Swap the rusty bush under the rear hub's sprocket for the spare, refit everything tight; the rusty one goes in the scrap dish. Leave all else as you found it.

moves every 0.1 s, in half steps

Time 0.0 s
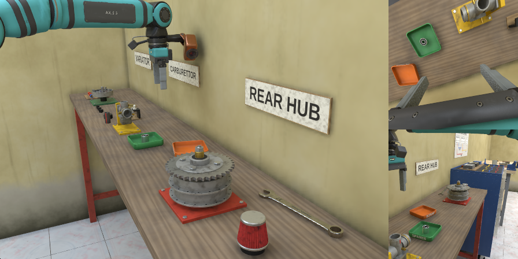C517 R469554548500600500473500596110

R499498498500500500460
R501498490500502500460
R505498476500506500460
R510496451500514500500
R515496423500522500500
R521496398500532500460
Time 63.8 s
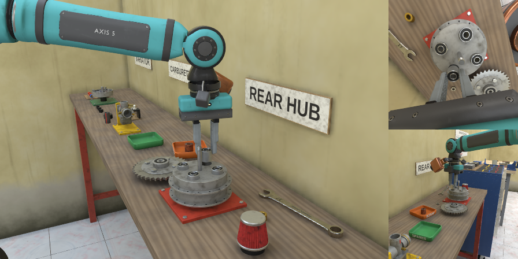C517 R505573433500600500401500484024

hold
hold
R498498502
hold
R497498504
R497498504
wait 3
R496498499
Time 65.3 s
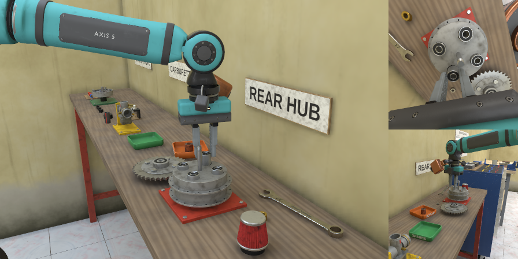C517 R505575433500600500401500484024

R498510500
R498514502
R498514502
R498512502
R498510500
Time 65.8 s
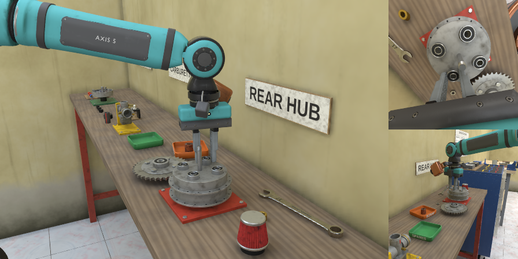C517 R505578433500600500401500484024

hold
hold
hold
R498500502500500500513
hold
hold
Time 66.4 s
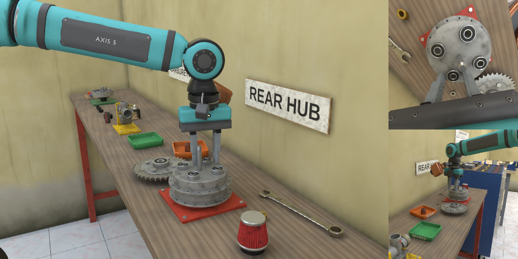C517 R505579433500600500401500484037

hold
R498490500500500500519
R498478500
R491464505500498500500
R477454519500492500500
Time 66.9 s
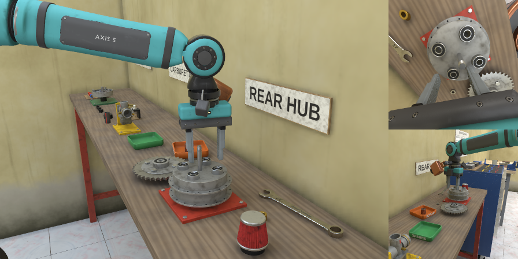C517 R505576433500600500401500484056

R456460538500486500500
R433484562498480500500
R416512577500476500500
R407528585500472500500
R408532582500472500500
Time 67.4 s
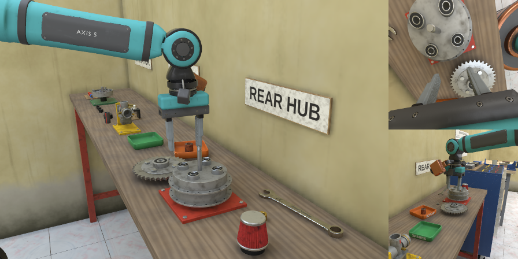C517 R491574446500600500405500469056

R416530578500478500500
R428526567502484501500
R444518550
R464512532
R479506517
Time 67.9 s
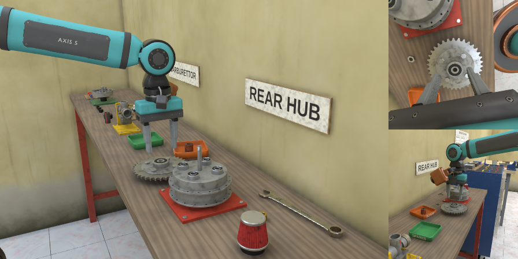C517 R477580459500600500409500458056

hold
R497498501
hold
hold
hold
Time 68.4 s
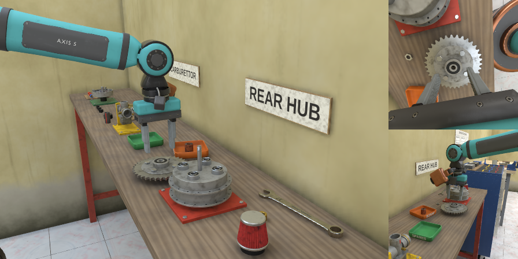C517 R476580460500600500409500459056

hold
hold
R499496497
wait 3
R498510499
R496522498
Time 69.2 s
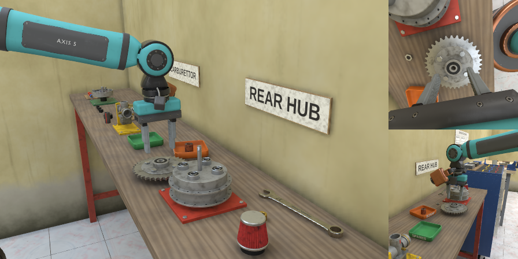C517 R476581460500600500409500459056

R496538498
R496544498
R498542499
R498534499
R498520499
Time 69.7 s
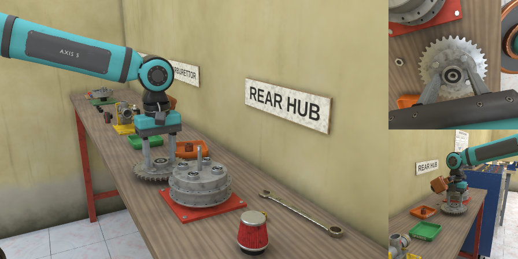C517 R476590460500600500409500459056

hold
hold
hold
R500498500500498500460
R500498500500498500460
R500498500500500500460
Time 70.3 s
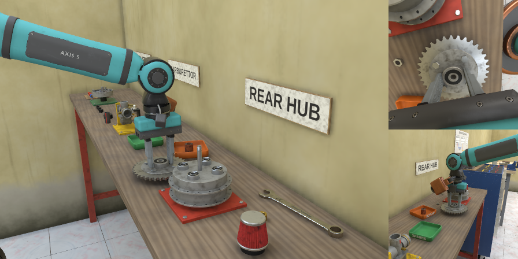C517 R476590460500600500409500458044

R497498501500500500490
R497498501500500500490
R497498501500500500490
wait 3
R498498499
hold
hold
R498484499
R498468499
R500440500
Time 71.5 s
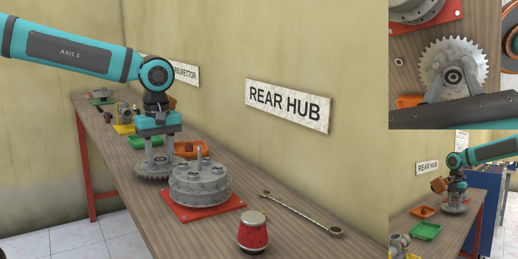C517 R476588460500600500409500458044

R498416499
R500396500
R502392496
R509394484
R522402466
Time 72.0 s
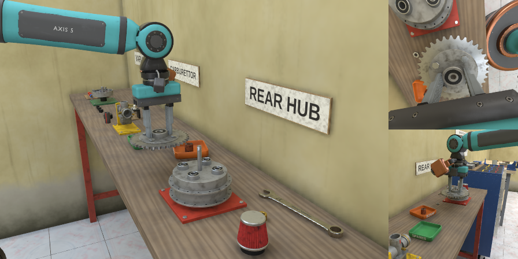C517 R477568458500600500409500458044

R540418441
R556436420
R565454404
R570462397
R571466394
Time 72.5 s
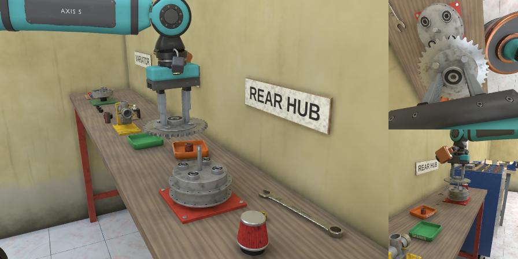C517 R489556440500600501409500458044

R572470396
R563490407
R550512426
R529528454
R513532480
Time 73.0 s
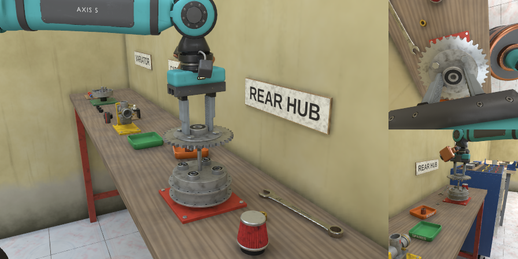C517 R501558424500600501409500458044

R502520496
R497508501
hold
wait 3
R497494501
R497496501498502499500
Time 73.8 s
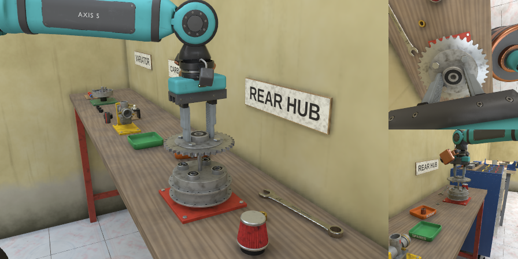C517 R501561423500600500409500458044

R497500501
R497504501
R497506501
R498506499
R498506499
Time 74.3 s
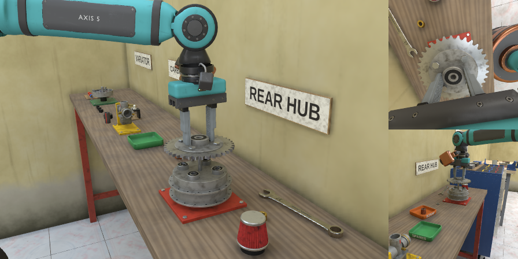C517 R501563423500600500409500459044

R497508501
R497508501
R497508501
R497506501
R498506499
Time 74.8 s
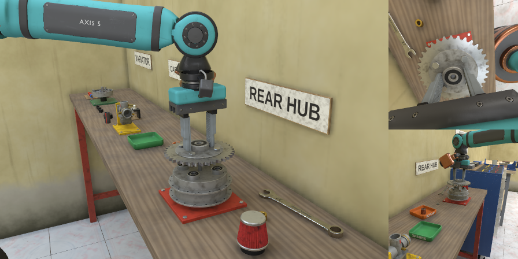C517 R501566423500600500409500459044

R497506501
R497506501
R497508501
R497506501
R498506499
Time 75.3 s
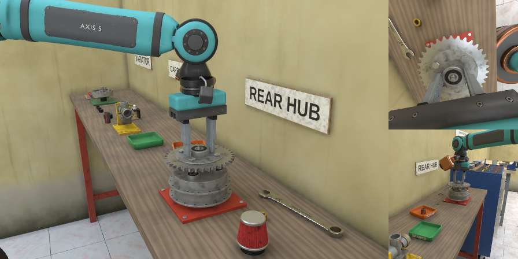C517 R501569423500600500409500459044

R497506501
R498506499
R497508501
R497506501
R497508501
